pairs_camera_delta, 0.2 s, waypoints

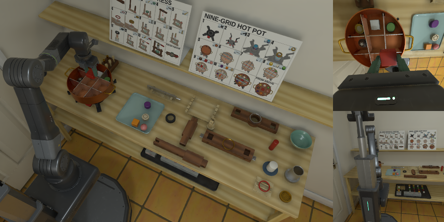R -401 -206 1396, 0 54 84, 91 35 -23, 45. Base. Camera 1336, 0 -53 -85

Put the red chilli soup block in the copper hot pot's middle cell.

position x=-40 y=+2 z=+69 rotation rx=+0.5 ry=+0.9 rz=+1.5 grip=-4 | base forward=+0 left=+0 turn_left=+0.0
